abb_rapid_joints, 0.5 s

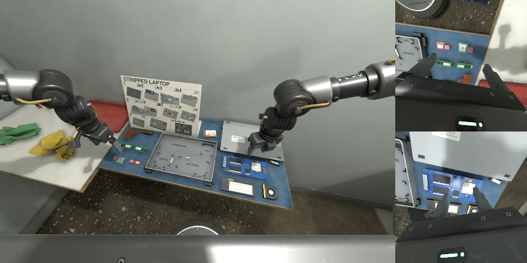R joints 108 35 -124 123 -62 -3 -19, 445 -257 123, 4 0 -100, 22 -98 1, 55. L joints 116 51 -133 115 -63 6 131, 458 389 143, 0 -1 -100, 31 95 -1, 110. Torso joints 771. Base. Head 0 50. Camera 127 0 640, 64 0 -77, 0 -100 0
T_ROB_R: MoveAbsJ [107.9,35.2,-124.4,123.2,-62.2,-2.6,-19.2], vmax, fine, tool0;
T_ROB_R: g_MoveTo 54.7;
T_ROB_L: MoveAbsJ [116.4,51.4,-133.0,114.7,-63.5,6.0,130.6], vmax, fine, tool0;
T_ROB_L: g_MoveTo 110.0;
Set_torso [770.5];
Set_base [0.0,0.0,0.0];
Set_head [0.1,50.3];

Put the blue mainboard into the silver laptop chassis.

T_ROB_R: MoveAbsJ [98.1,39.4,-125.6,120.6,-60.2,-12.3,-1.5], vmax, fine, tool0;
T_ROB_L: MoveAbsJ [116.2,51.3,-133.0,114.7,-63.3,5.9,130.6], vmax, fine, tool0;
Set_torso [771.9];
Set_head [0.1,50.2];
